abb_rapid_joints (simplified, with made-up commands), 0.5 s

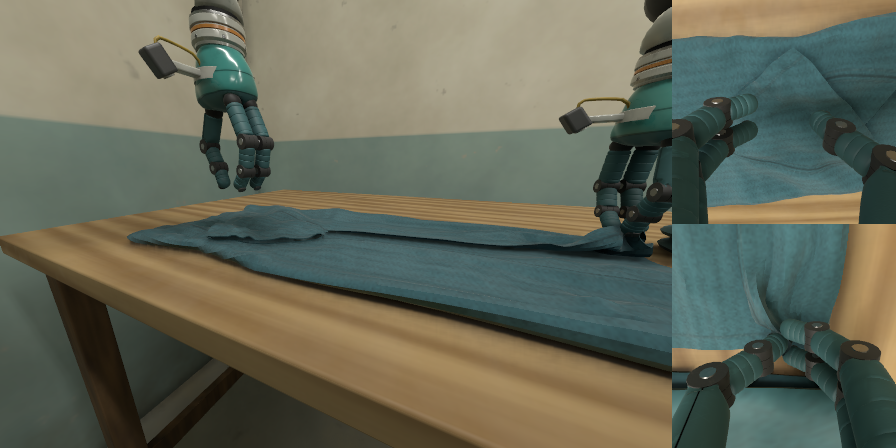R joints 119 49 -75 82 -85 92 -130, 580 -86 49, 0 -1 -100, 98 18 0, 0, tips 0 -6 146, 12 5 147, -12 6 147. L joints 70 123 -32 134 -64 78 132, 349 347 96, -1 -2 -100, -1 100 -2, 39, tips 0 29 146, 12 -28 146, -12 -28 146. Torso joints 326. Base. Head 34 15. Camera 165 53 115, 80 55 -26, 57 -82 0
T_ROB_R: MoveAbsJ [119.1,48.6,-75.1,82.4,-85.4,91.9,-129.8], v10, fine, tool0;
T_ROB_R: g_MoveTo 0.0;
T_ROB_R: Set_thumb [0.0,-5.8,146.0];
T_ROB_R: Set_index [11.5,5.5,147.0];
T_ROB_R: Set_middle [-11.5,6.0,146.7];
T_ROB_L: MoveAbsJ [70.0,122.8,-32.5,133.8,-63.6,77.6,132.0], v10, fine, tool0;
T_ROB_L: g_MoveTo 39.2;
T_ROB_L: Set_thumb [0.0,28.5,145.8];
T_ROB_L: Set_index [11.5,-27.5,146.3];
T_ROB_L: Set_middle [-11.5,-28.1,146.3];
Set_torso [325.6];
Set_base [0.0,0.0,0.0];
Set_head [34.5,14.9];

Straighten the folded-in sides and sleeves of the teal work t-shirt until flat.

T_ROB_R: Set_thumb [0.0,9.0,138.6];
T_ROB_R: Set_index [11.5,-6.1,141.4];
T_ROB_R: Set_middle [-11.5,-4.9,141.9];
T_ROB_L: MoveAbsJ [67.9,122.6,-32.2,133.3,-65.0,76.2,141.4], v20, fine, tool0;
T_ROB_L: g_MoveTo 39.5;
T_ROB_L: Set_thumb [0.0,29.1,145.8];
T_ROB_L: Set_index [11.5,-27.6,146.3];
T_ROB_L: Set_middle [-11.5,-28.2,146.2];
